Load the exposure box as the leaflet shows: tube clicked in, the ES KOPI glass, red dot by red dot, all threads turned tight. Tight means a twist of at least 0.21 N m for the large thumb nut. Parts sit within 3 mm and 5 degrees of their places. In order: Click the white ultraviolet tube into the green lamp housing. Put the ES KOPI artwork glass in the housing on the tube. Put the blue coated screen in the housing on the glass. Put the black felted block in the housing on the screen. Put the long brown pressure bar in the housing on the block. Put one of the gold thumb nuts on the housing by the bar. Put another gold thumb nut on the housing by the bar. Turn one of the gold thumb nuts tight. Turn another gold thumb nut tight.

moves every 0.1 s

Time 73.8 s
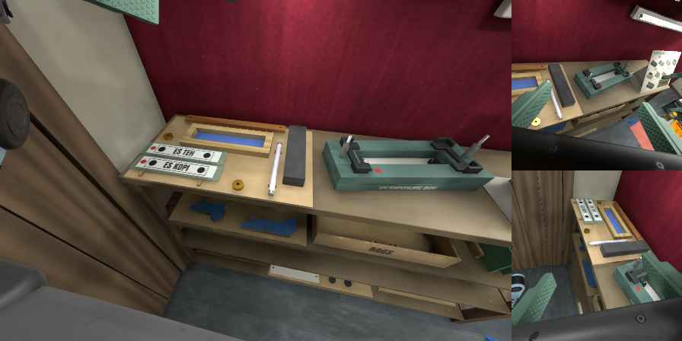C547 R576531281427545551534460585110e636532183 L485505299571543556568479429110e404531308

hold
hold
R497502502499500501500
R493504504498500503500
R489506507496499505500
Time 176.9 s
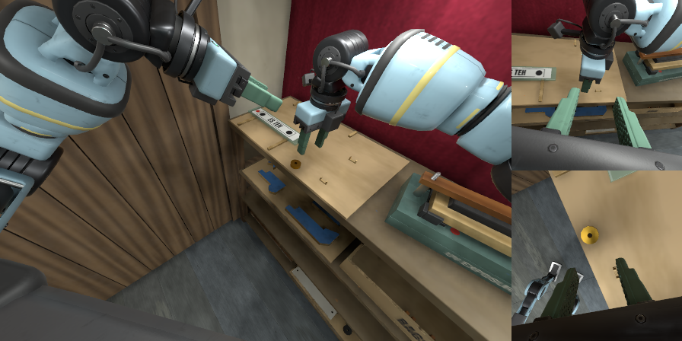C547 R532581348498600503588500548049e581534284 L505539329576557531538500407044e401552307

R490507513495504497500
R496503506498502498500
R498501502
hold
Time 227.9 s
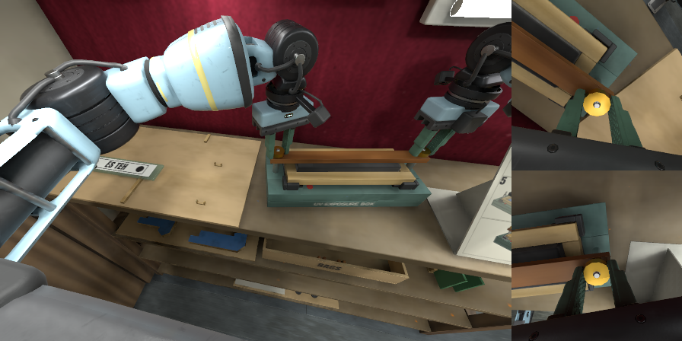C547 R597576337500600499599500510029e614535264 L511578337500600500408500460031e439535314

R500500501501524499500 L500499499499524500500
R500500500500494500500 L500500500500494500500
hold
hold
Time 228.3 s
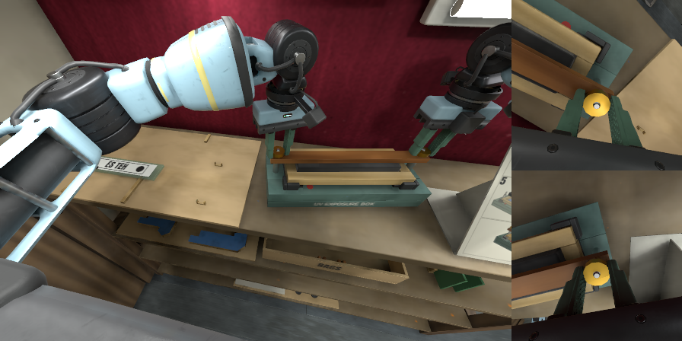C547 R597576337500600500600500497029e615536264 L512578337500600499404500472031e439535314

hold
hold
L499500501500502500500
L499500501500505500500
hold
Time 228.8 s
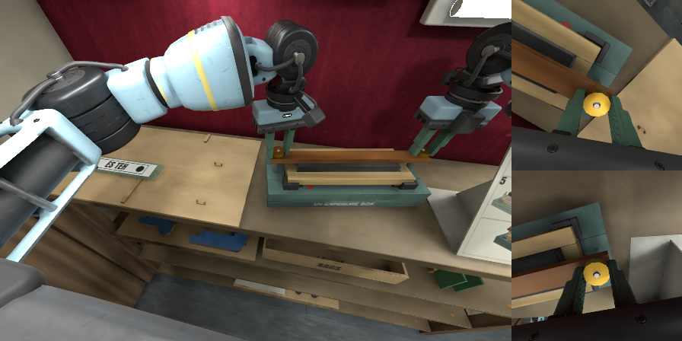C547 R597576338500600500600500497029e614536264 L512578337500600499404500473031e439535314

hold
hold
R500500500500512500500 L500500500501513500500
R500500500500525500500 L500500500501525500500
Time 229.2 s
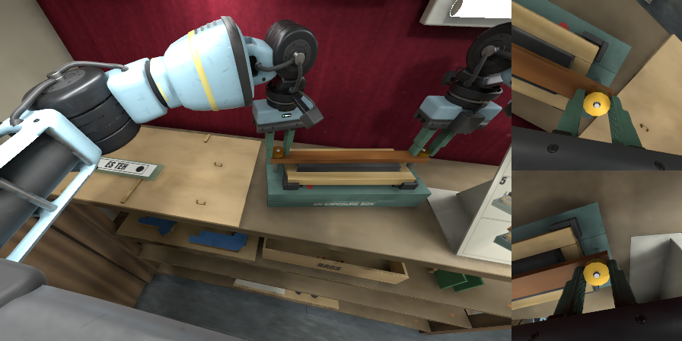C547 R597576337500600500600500490029e615536264 L512578337500600499402500482030e439535314

R500500500500530500500 L500500500500529500500
R500500500500529500500 L500500500499527500500
R500500500500523500500 L500500500500521500500
R500500500500493500500 L500500500500494500500
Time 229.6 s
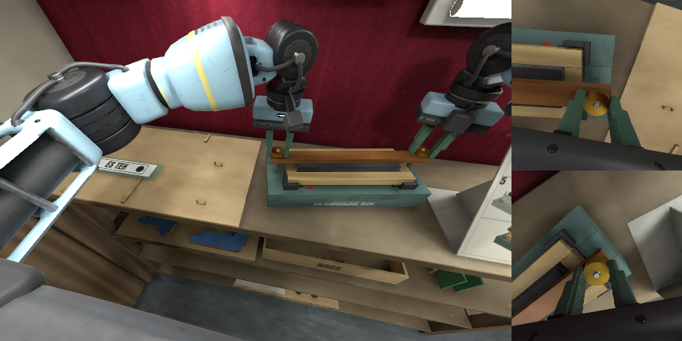C547 R597576337500600500589500454029e615536264 L512578337500600499402500519029e439536314

hold
hold
hold
hold
R500500500500502500500
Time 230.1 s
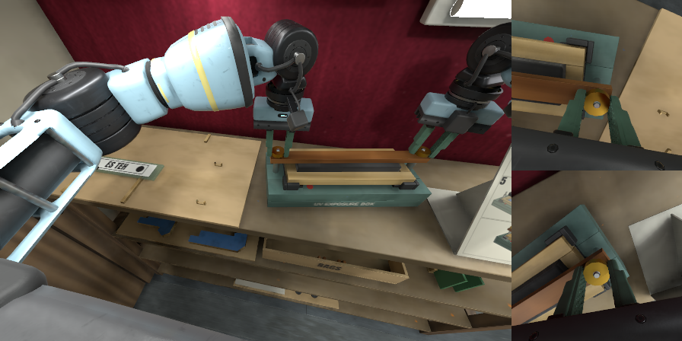C547 R597576337500600500593500464029e615536264 L512578337500600499400500509029e439536314

R500500500500505500500
R500500500500506500500
hold
hold
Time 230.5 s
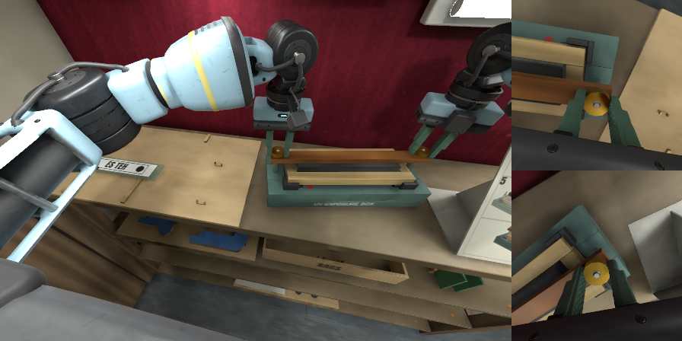C547 R597576337500600500592500461029e615536264 L512578337500600499400500508029e439536314

R500500500500502500515 L500500500500512500500
L500500500500526500500
L500500500500533500500
R500500500500500500500 L500500500500499500500
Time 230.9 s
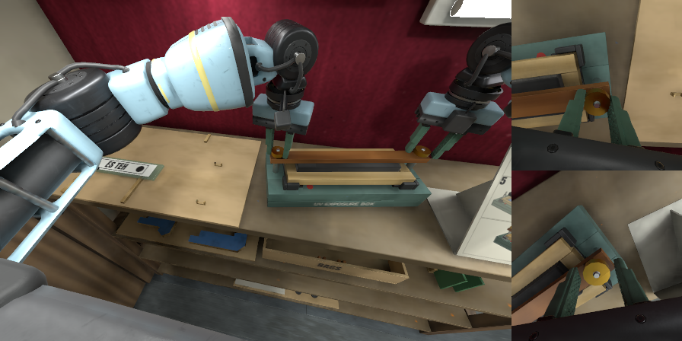C547 R597576337500600500591500460044e615536264 L512578337500600499407500537029e439536314

hold
hold
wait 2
L500500500500501500500
L500500500500505500500
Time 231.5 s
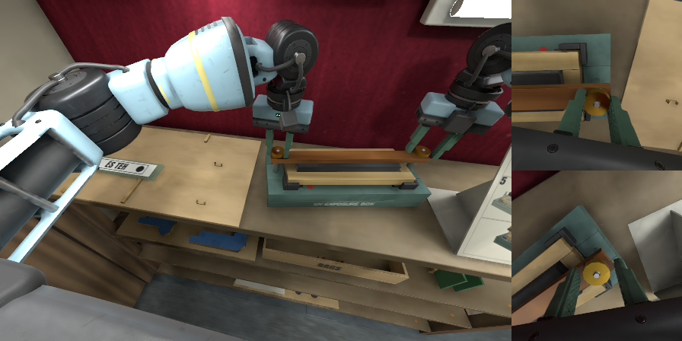C547 R597576337500600500592500460044e615536264 L512578337500600499403500526029e439536314

hold
L500500500500504500500
hold
hold
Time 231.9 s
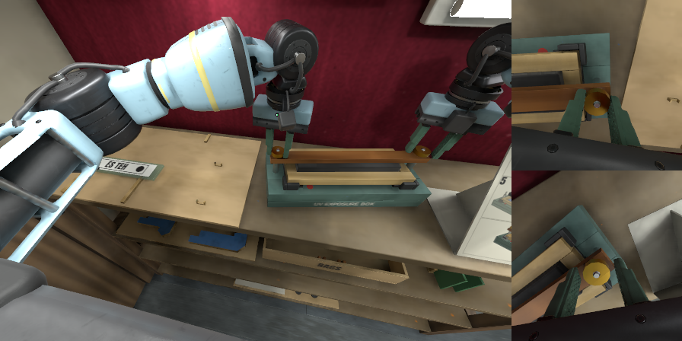C547 R597576337500600500592500460044e615536264 L512578337500600499404500529029e439536314

R500492500 L500500500500502500515
R500483499 L500499500
R499475496 L500492500500502500500
R498472491500499500500 L500483499
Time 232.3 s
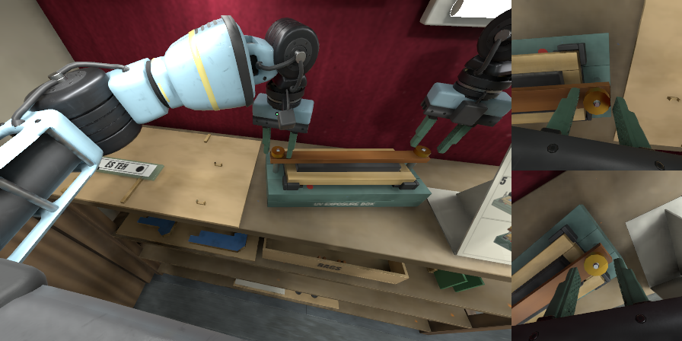C547 R597569337500600500592500460044e614533264 L512576337500600499405500530044e440535314

R497472482e508482488 L499475495e499483498
R496476474e514479480 L498472490e496475497
R495481468e516482477 L496473481e491474497
R494486468e516489477 L495477473e488474495
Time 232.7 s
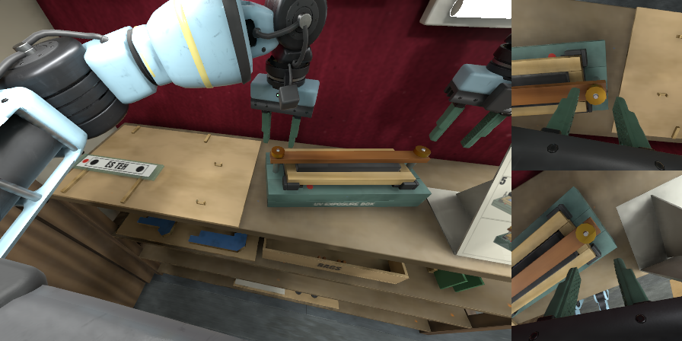C547 R595559326500600501592500461044e620525256 L511565332500600499405500531044e438526313

R495490474 L494481470e488480496
R497494481 L494486469e488488497
R498497491 L495490474
L497493482
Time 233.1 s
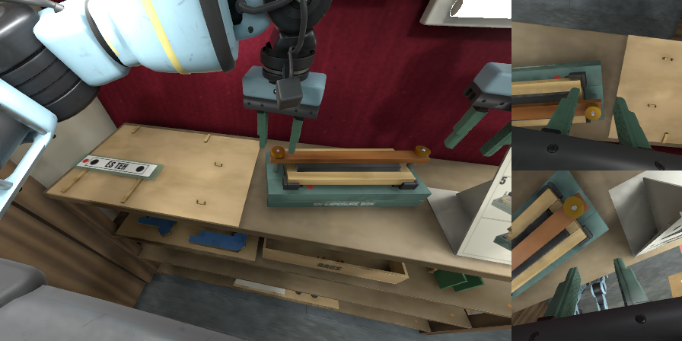C547 R593556318500600501592500461044e624524250 L508559321500600499405500531044e433520311

R500500500 L498496491
hold
hold
hold
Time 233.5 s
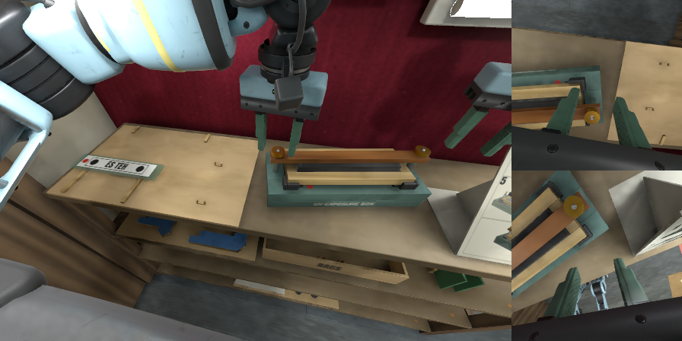C547 R593556318500600500592500461044e624524250 L508558317500600499405500531044e433519311

hold
hold
hold
hold
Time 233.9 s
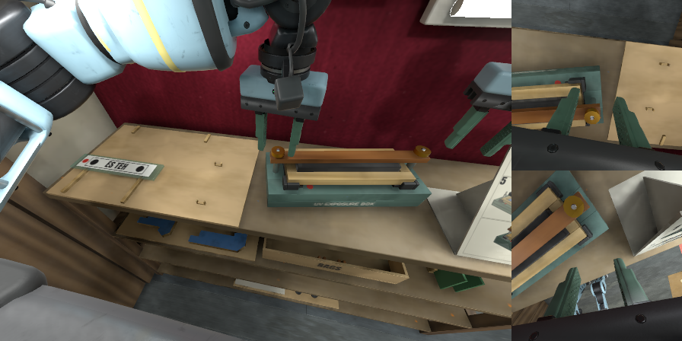C547 R593556318500600500592500461044e624524250 L508558317500600499405500531044e433519311

hold
hold
hold
hold
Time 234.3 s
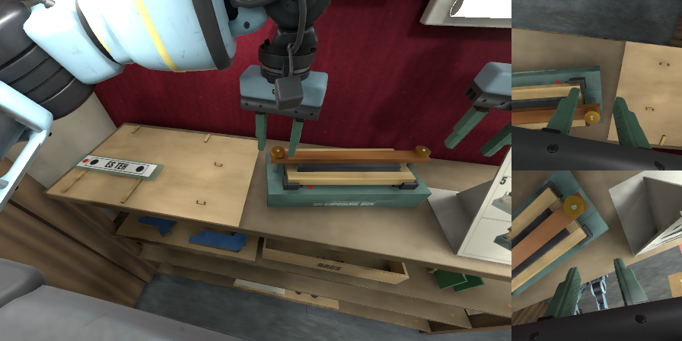C547 R593556318500600500592500461044e623524250 L508558317500600499405500531044e433519311

done
